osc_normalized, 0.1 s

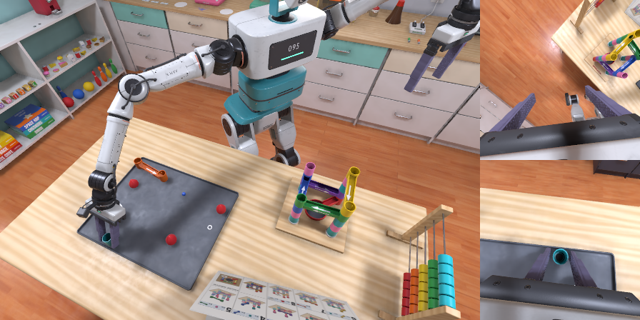R 270 -843 33, 24 -36 -90, -83 -56 0, 49. L 496 245 439, 0 0 -100, 0 -100 0, 128. Base. Camera 796 -585 899, -54 30 -78, 50 87 -2

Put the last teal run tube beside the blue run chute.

[0.000, 0.000, 0.000, 0.000, 0.000, 0.000, 0.80, 0.000, 0.000, 0.000, 0.000, 0.000, 0.000, -1.00, 0.000, 0.000, 0.000]
